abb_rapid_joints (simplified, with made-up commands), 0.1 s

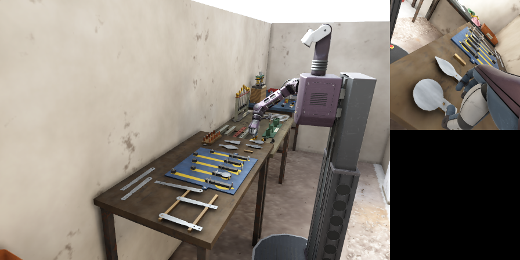R joints 29 83 -68 86 137 -52 -109, 320 -374 860, 1 6 -100, 19 98 6, 17, tips 14 18 90, 14 60 92, 5 37 62, -8 34 56, -18 33 50. Torso joints 742. Base. Camera 243 1307 1462, 27 -91 -32, -96 -29 1
MoveAbsJ [28.9,82.8,-68.3,86.5,136.8,-52.3,-108.9], v10, fine, tool0;
g_MoveTo 17.5;
Set_thumb [13.6,18.4,90.3];
Set_index [13.9,60.3,91.5];
Set_middle [5.0,36.6,62.2];
Set_ring [-8.1,33.8,55.6];
Set_little [-17.6,33.1,49.8];
Set_torso [741.9];
Set_base [0.0,0.0,0.0];

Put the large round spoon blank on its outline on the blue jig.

MoveAbsJ [28.7,82.6,-68.3,86.2,136.9,-52.1,-109.2], v30, fine, tool0;
g_MoveTo 17.4;
Set_thumb [13.5,18.4,90.3];
Set_middle [5.0,36.6,62.3];
Set_ring [-8.1,33.1,55.0];
Set_little [-17.4,33.0,50.5];
Set_base [-0.1,0.2,0.0];
